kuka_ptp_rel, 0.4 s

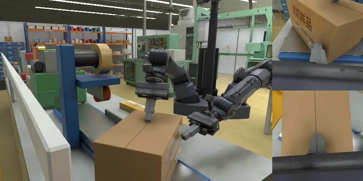R joints 11 62 31 28 -54 62 12, 783 -311 198, 52 -9 -85, -15 -99 1, 0. L joints -8 79 30 58 -33 -5 -21, 722 -182 113, 65 -68 -34, -73 -69 0, 0. Torso joints 539. Camera 1423 -226 431, -96 -19 -21, -19 98 0

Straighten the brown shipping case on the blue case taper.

R: PTP_REL {A1 0.01, A2 -0.21, A3 0.00, A4 0.22, A5 0.05, A6 0.04, A7 0.04}
R: GRIP(5.0)
L: PTP_REL {A1 -3.64, A2 -2.05, A3 -4.63, A4 4.23, A5 3.55, A6 -3.31, A7 1.25}
